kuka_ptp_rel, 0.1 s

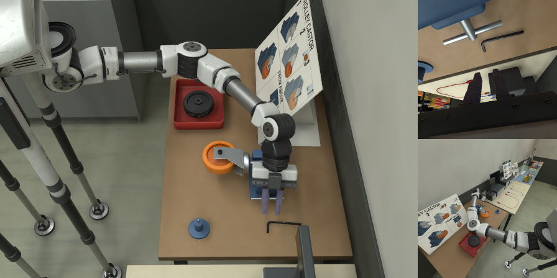R joints -3 80 80 77 79 70 41, 694 -466 90, -21 -55 -81, 94 -35 0, 22. Torso joints 644. Camera 425 -947 1150, 13 57 -81, 97 -26 -3

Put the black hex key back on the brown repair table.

PTP_REL {A1 -0.22, A2 0.42, A3 -0.32, A4 0.13, A5 -0.34, A6 0.44, A7 -0.10}
